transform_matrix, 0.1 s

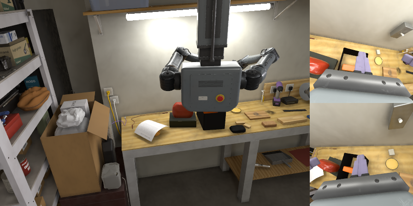R 743 -234 413, 54 46 -70, 50 -85 -17, 0. L 677 -60 414, 72 0 -69, 17 -97 18, 0. Base. Camera -1263 134 1124, 89 14 -43, 13 -99 -6
right matrix: 0.674 0.501 0.543 0.743 0.257 -0.848 0.463 -0.234 0.692 -0.173 -0.701 0.413; gripper: 0.000
left matrix: 0.673 0.172 0.719 0.677 0.252 -0.968 -0.004 -0.060 0.695 0.183 -0.695 0.414; gripper: 0.000
base: 0.000 0.000 0.000

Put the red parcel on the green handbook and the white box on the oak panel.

right matrix: 0.674 0.500 0.543 0.743 0.256 -0.848 0.463 -0.234 0.692 -0.173 -0.700 0.413
base: 0.000 0.001 0.007
